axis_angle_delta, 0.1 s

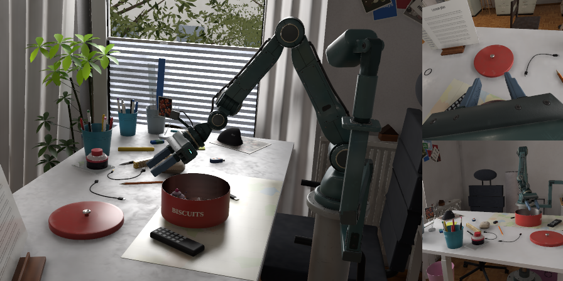R 511 129 146, 71 41 -58, 50 -86 0, 51. Camera 109 1374 658, 18 -93 -31, -98 -21 5

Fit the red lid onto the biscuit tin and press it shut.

position: 4.7 2.0 0.6; rotation: 0.05 -0.07 1.00 3.8; gripper: 4.8
